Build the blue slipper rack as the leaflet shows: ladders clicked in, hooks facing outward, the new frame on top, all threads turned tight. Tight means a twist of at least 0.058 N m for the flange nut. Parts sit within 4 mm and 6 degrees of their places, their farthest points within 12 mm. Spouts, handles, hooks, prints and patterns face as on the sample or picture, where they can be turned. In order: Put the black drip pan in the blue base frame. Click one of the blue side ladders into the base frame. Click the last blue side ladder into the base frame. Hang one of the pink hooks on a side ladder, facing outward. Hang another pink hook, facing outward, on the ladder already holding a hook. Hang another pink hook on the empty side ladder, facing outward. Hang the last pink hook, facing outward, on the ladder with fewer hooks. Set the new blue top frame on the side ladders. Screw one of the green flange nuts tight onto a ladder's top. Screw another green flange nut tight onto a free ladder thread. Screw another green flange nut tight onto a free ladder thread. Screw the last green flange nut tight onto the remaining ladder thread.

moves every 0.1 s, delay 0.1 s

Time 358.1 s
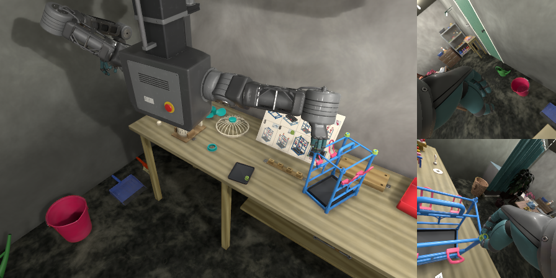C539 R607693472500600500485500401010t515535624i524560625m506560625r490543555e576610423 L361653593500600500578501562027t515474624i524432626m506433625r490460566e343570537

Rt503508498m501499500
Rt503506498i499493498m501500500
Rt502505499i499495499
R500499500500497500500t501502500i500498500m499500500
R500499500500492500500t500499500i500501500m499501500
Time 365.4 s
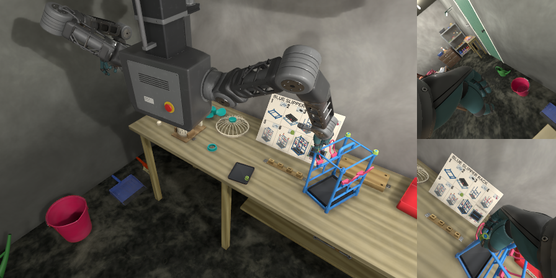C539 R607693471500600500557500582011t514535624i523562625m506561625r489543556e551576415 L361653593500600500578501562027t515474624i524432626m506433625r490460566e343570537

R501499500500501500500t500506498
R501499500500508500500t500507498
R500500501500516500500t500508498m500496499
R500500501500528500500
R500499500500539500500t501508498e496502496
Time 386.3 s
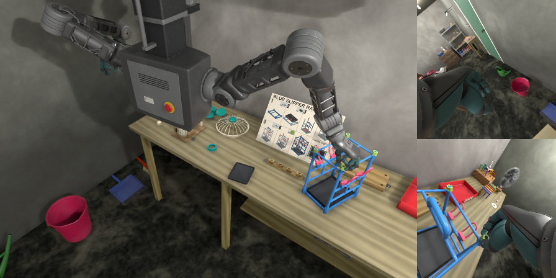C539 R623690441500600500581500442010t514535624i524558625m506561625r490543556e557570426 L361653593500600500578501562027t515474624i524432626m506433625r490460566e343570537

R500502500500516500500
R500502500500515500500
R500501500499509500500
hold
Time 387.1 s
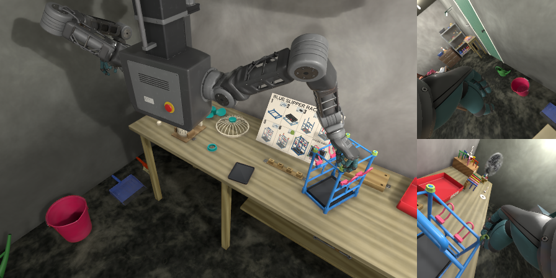C539 R623691441500600500566500425010t514535624i524558625m506561625r490543556e561573426 L361653593500600500578501562027t515474624i524432626m506433625r490460566e343570537

R501503500500507500500
R500502500500513500500
R500502500500525500500
R500502499500536500500e517517503
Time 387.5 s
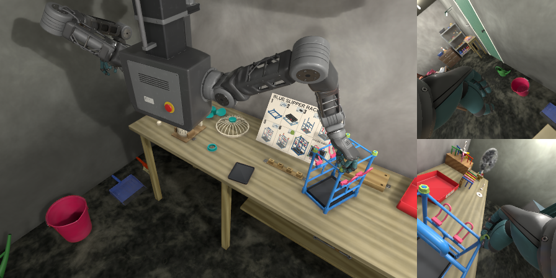C539 R623692441500600500553500415009t514534624i523557625m506561625r490543556e564576426 L361653593500600500578501562027t515474624i524432626m506433625r490460566e343570537

R500502499500541500500
R500502500500542500500
R500502500500542500500
R500502499500541500500t503510497i500497499m500494497
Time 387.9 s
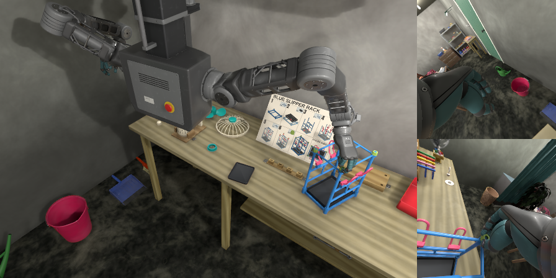C539 R624692441500600500496500400009t514535624i523557625m506561625r490543556e570585427 L361654593500600500578501562027t515474624i524432626m506433625r490460566e343570537

R499502499500538500500
R499502500500533500500
R499502500500520500500
hold
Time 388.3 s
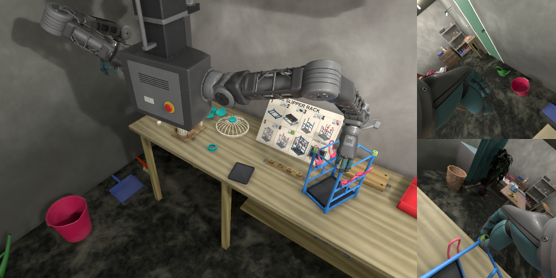C539 R624692441500600500447500415009t515535624i524557625m506561624r490543556e574592427 L362654593500600500578501562027t515474624i524432626m506433625r490460566e343570537

R500502500500502500500
hold
hold
R500500500
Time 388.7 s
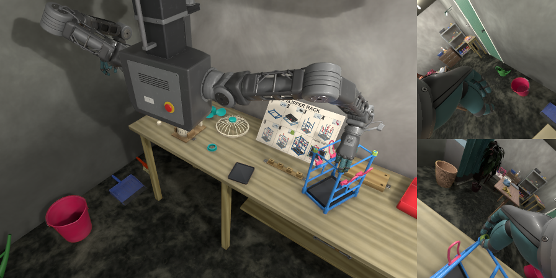C539 R624692441500600500444500417009t515535624i524557625m506561624r490543556e574592427 L361653593500600500578501562027t515474624i524432626m506433625r490460566e343570537

hold
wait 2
R500501501500497500500t501508498i499497499
R500502501500492500500t500503499i499499499m500498499
R500501501500480500500t500499500i500501500m500501500
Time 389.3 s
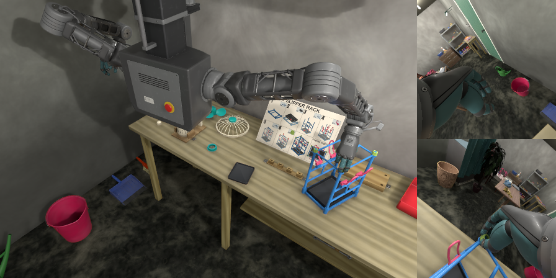C539 R624692441500600500449500414010t515535624i524558625m506561624r490543556e574591427 L361653593500600500578501562027t515474624i524432626m506433625r490460566e343570537

R500501500500468500500t500497500i500502500m500503500
R499500500500457500500t500495500i500504500m500505500
R500499500500449500500t500491500i500511500m500508500r500498504
R499498500500446500500i500509500m500504501r500497506
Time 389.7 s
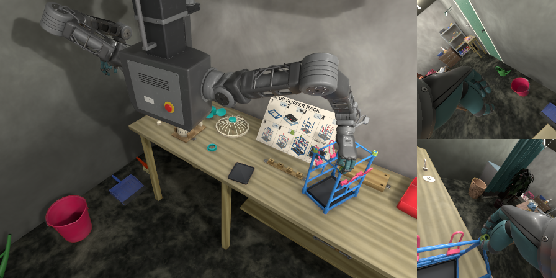C539 R624692441500600500508500400021t515529624i524563625m506567624r490543556e569582427 L361653593500600500578501562027t515474624i524432626m506433625r490460566e343570537

R499498500500446501500t500496500m500502501r500497507
R500499500501446500500r500499506
R500500500501446500500r500500504
R500500500500446500500
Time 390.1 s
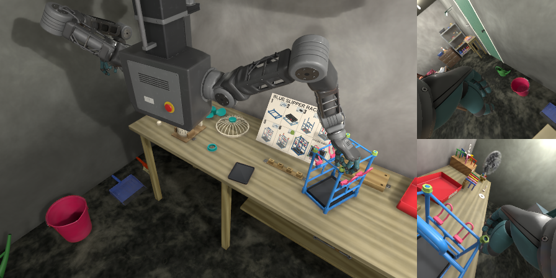C539 R623692441500600500578500438029t515525624i524569625m506569625r490540565e559571426 L361653593500600500578501562027t515474624i524432626m506433625r490460566e343570537

R501500500501446500500r500500501
R501500500501446500500r500500501
R500500499501446500500
R500500499500445500500
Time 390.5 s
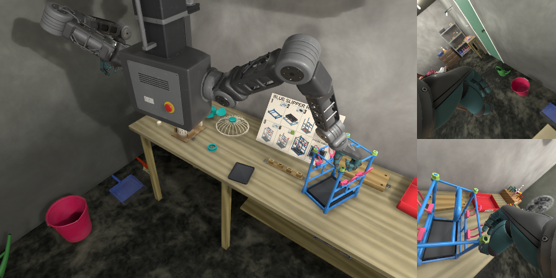C539 R623692441500600500599500514029t515525624i524569625m506569625r490540566e549572416 L361653593500600500578500562027t515474624i524432626m506433625r490460566e343570537

R501500499500445500500
R501501500501446500500
R501501500501446501500
R501500500500446501500
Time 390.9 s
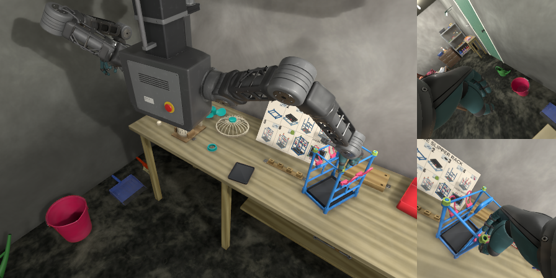C539 R623692440500600500557500582029t515525624i524569625m506569625r490540566e548584408 L361653593500600500578500562027t515474624i524432626m506433625r490460566e343570537

R501499501500446500500e524529499
R500500501501446501500
R500500501500446501500
R501500501500446501500
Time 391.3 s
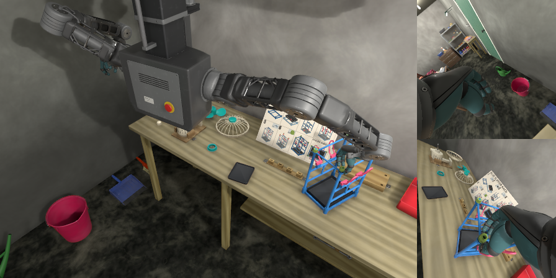C539 R624692440501600500478500598029t515525624i524569625m506569625r490540566e559595410 L361653593500600500578501562027t515474624i524432626m506433625r490460566e343570537

R500500501500445501500
R499500502500445501500
R500500502500446501500e521521514
R500500502499446501500
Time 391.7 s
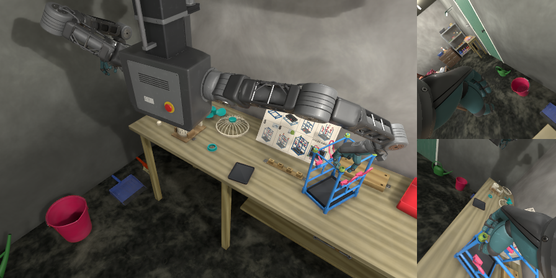C539 R624691441500600501414500551029t515525624i524569625m506569625r490540566e570604417 L361653593500600500578501562027t515474624i524432626m506433625r490460566e343570537

R500500502499446500500
R499500502500445500500
R499500501500445501500
R500500501499446500500
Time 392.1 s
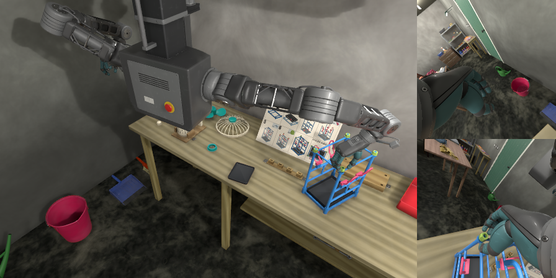C539 R623691441500600501404500471029t515525624i524569625m506569625r490540566e574607421 L361653593500600500578501562027t515474624i524432626m506433625r490460566e343570537

R500500501500446500500
R500500500500445500500e492489494
R500500500500445500500
R500500500500446500500
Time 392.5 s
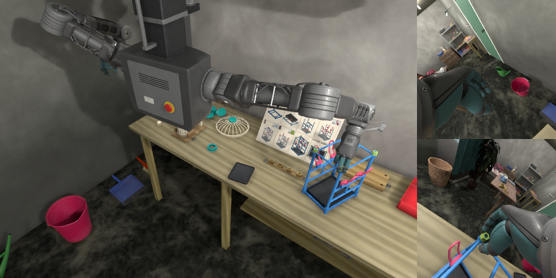C539 R623692441500600500456500410029t515525624i524569625m506569625r490540566e570601418 L361653593500600500578501562027t515474624i524432626m506433625r490460566e343570537

R499500500500446500500
R499500500500446500500
R499500500500446500500e474472490
R500500500500446500500
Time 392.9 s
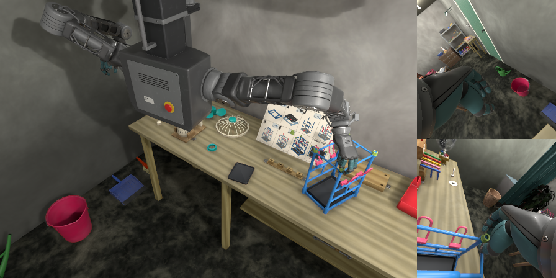C539 R623692441500600500536500407029t515525624i524569625m506569625r490540566e562590414 L361653593500600500578501562027t515474624i524432626m506433625r490460566e343570537

R500499500501446500500
R499499499501446500500e468476493
R499500499501446500500
R500500499501446500500
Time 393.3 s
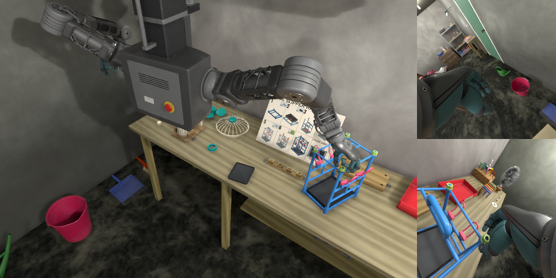C539 R623692441500600500593500462029t515525624i524569625m506569625r490540566e549579411 L361654593500600500578501562027t515474624i524432626m506433625r490460566e343570537

R500500498500446500500
R500500497501446500500
R500500498501448500500e509493510
R502499498501457500500
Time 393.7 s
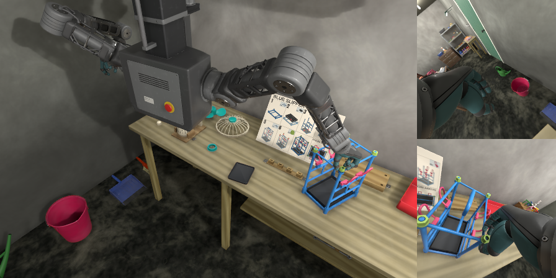C539 R622692441499600499591501541029t515525624i524569625m506569625r490540566e547574414 L361653593500600500578501562027t515474624i524432626m506433625r490460566e343570537

R504498499501469499500e520496517
R501500499501483500500e512499510
hold
R500500500
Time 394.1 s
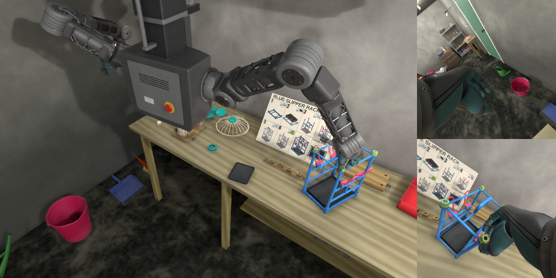C539 R623692440500600500575500566029t515525624i524569625m506569625r490540566e553573419 L361653593500600500578501562027t515474624i524432626m506433625r490460566e343571537

hold
Rt500505500i500494500m500494500
Rt500501500i500498500m500499500
R499500499500501500500t500505499i499498499m500497499r500500499
R499500499500502500500t500503500i500495500m500495500r500501500
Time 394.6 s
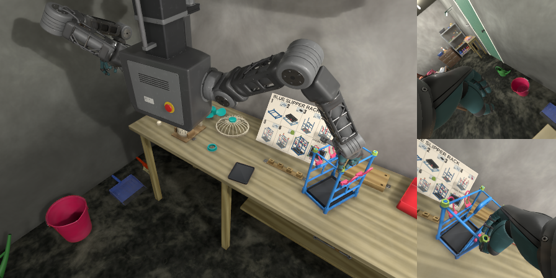C539 R623692441500600500575500566024t515527624i524566625m506566625r490540566e553573418 L361653593500600500578501562027t515474624i524432626m506433625r490460566e343571537

R499501499500503500500i500496500m500495500r500500501
R499501500500503500500t500502501m500496501r500500501
R499500500500505500500t500503500i500496500m500497500
R500500500500512500500t500504500m500500499
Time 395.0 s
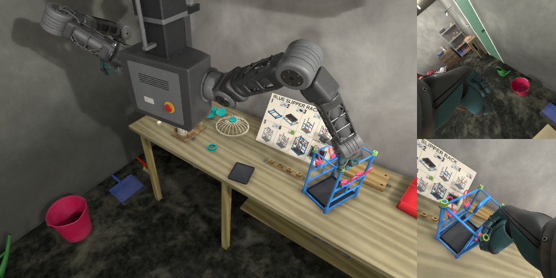C539 R623692440500600500578500562016t515531624i524562625m506561626r490540567e551573418 L361653593500600500578501562027t515474624i524432626m506433625r490460566e343571537

R500500501500521500500t500501500i500501500m500498499
R500500501499533500500t500505499i499500500m500496499r500500498
R500501501499542500500t501508498i499498499m500495499r500500497e473524469
R500501502500548500500t501509497i499497499m500495498r500500497e486525477
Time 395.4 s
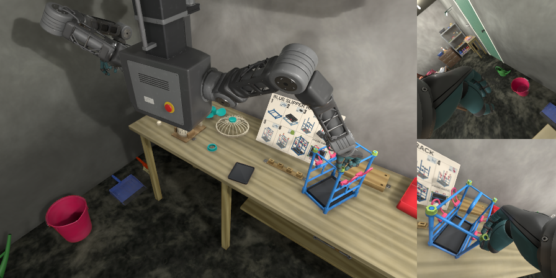C539 R623692440499600500596501528013t515532624i524561625m506560625r490540565e543579408 L361654593500600500578501562027t515474624i524432626m506433625r490460566e343571537

R501500502500553499500t501509497i499496498m500494497r500500497
R501499502500554499500t501509497r500500497
R502499502500554500500r500500497
R502500501499555500500i500497499r500500497
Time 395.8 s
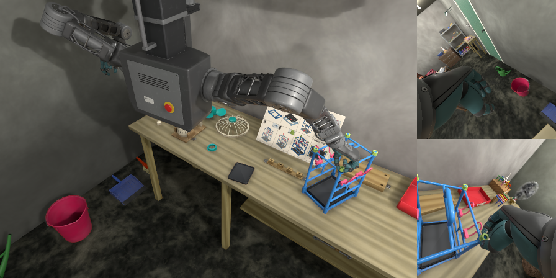C539 R622692440500600501588500452012t515533624i523560625m506560625r490540561e548588406 L361653593500600500578501562027t515474624i524432626m506433625r490460566e343570537

R502500501499555500500r500501497
R502500501499555500500
R502499501500555500500r500501498e531529512
R502499501500555500500
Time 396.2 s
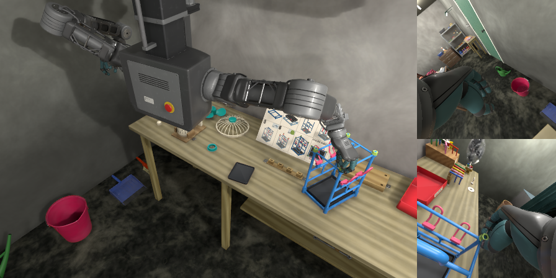C539 R622692441500600500525500403012t515533624i524560625m506560625r490541558e562599411 L361653593500600500578501562027t515474624i524432626m506433625r490460566e343570537

R502500501500555500500m500493497r500501498
R502500500499555500500
R501500500499554500500
R501500500500554500500
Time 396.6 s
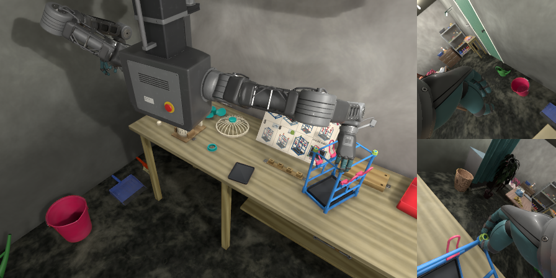C539 R623692441500600500445500416012t515533624i524560625m507560625r490542556e571608417 L361653593500600500578501562027t515474624i524432626m506433625r490460566e343570537

R501500499500554499500e506512504
R501500499500554500500
R500500499500554500500
R500500499500554500500
